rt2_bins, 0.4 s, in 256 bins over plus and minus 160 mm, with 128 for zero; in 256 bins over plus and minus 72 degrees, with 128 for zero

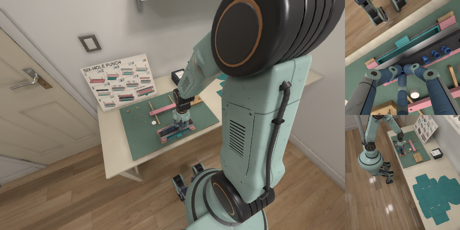R 329 -15 860, 0 0 -100, 87 49 0, 6, tips 0 -10 146, 10 5 146, -11 6 146. Base. Head -26 56. Camera 39 179 1469, 51 -25 -83, -44 -90 0

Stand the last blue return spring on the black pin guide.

0 128 128 128 128 128 128 216 128 120 129 136 132 129 120 132 129 128 128 128 128 128
